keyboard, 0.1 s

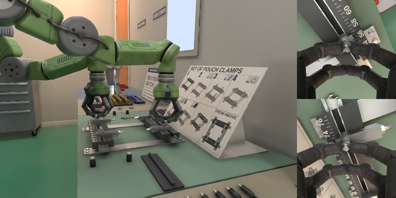R 64 214 709, 0 100 -1, -100 0 -1, 8, tips 18 -12 130, 18 12 131, -18 6 130, -18 -6 129. L -201 216 783, 0 100 0, -97 0 24, 8, tips 19 12 131, 18 -12 131, -18 -6 130, -18 6 130. Base. Camera 273, 0 18 98, 100 -1 0

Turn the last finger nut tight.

R> d4 s1 e12 x8 L> d3 s2 e11 x8
